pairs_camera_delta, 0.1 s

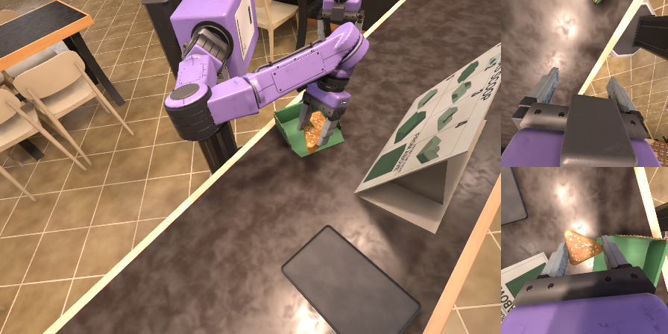R 157 -87 707, -18 77 62, -58 -59 57, 63. L 268 -390 858, 15 60 78, -88 -28 38, 94. Base. Camera 647, -15 -60 -78

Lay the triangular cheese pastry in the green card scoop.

R: position x=-14 y=-53 z=+55 rotation rx=+0.6 ry=+4.7 rz=+8.4 grip=-5 | L: position x=+0 y=+0 z=+0 | base forward=+0 left=+0 turn_left=+0.0
